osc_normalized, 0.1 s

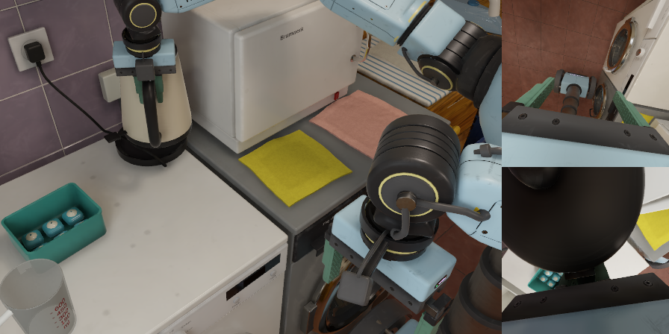R 390 -661 243, -7 -13 -99, -83 55 -2, 24. L 486 -36 326, 0 0 -100, 0 -100 0, 110. Camera 792 105 812, -49 -56 -67, -76 66 1

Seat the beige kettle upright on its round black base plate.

[-0.045, -0.112, -0.005, 0.006, 0.006, -0.034, 0.99, 0.000, 0.000, 0.000, 0.000, 0.000, 0.000, -1.00]
